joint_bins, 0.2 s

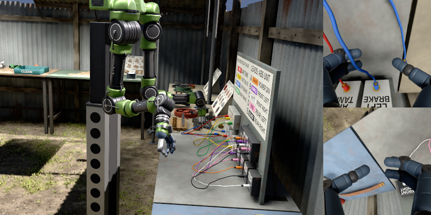R joints 26 -16 124 -34 -82 -104, 371 -418 193, 26 -4 -96, 17 99 0, 24, tips 0 -21 129, 12 20 131, -12 20 130. L joints 30 -5 95 -33 -63 -107, 421 464 75, 18 0 -98, -1 100 0, 51, tips 0 34 131, 12 -34 132, -12 -33 132. Torso joints 821. Base. Camera 680 -1820 766, -23 94 -24, 97 25 5

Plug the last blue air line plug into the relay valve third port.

128 128 128 128 128 128 49 128 128 128 128 128 128 128 128 128 128 128 128 128 128 128 102 128 128 128 128 128 128 128 128 128 128 128 128 128
